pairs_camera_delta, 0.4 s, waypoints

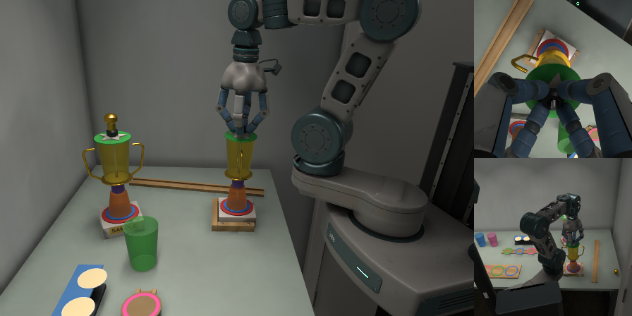R 11 -79 857, -5 91 41, -20 39 -90, 20, tips 0 -20 157, 20 0 157, 0 19 157, -20 0 157. Base. Camera 553, 5 -91 -41

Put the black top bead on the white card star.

position x=+0 y=+3 z=+1 rotation rx=+0.0 ry=+0.0 rz=+0.1 grip=-14 thumb thumb_x=+0 thumb_y=+4 thumb_z=-2 index index_x=-8 index_y=-1 index_z=-4 middle middle_x=+0 middle_y=-7 middle_z=-3 ring ring_x=+7 ring_y=-2 ring_z=-3
